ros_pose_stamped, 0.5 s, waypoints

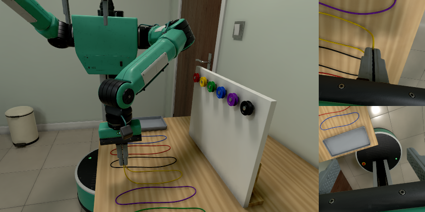R 502 -4 1249, 0 0 -100, 0 -100 0, 110. L 750 123 870, 0 5 -100, 10 -99 -5, 1. Camera 1243 168 1241, -92 10 -37, 9 99 4
right_pose: {position: {x: 0.5015, y: -0.0044, z: 1.2494}, orientation: {x: -1.000, y: 0.000, z: 0.002, w: 0.000}}
right_gripper: {position: 0.1100}
left_pose: {position: {x: 0.7495, y: 0.1229, z: 0.8699}, orientation: {x: -0.999, y: -0.048, z: 0.001, w: 0.026}}
left_gripper: {position: 0.0014}

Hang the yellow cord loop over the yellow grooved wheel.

right_pose: {position: {x: 0.5013, y: -0.0039, z: 1.2495}, orientation: {x: -1.000, y: 0.000, z: 0.001, w: 0.000}}
left_pose: {position: {x: 0.7378, y: 0.2246, z: 1.0333}, orientation: {x: -0.993, y: -0.058, z: 0.007, w: 0.099}}
left_gripper: {position: 0.0000}
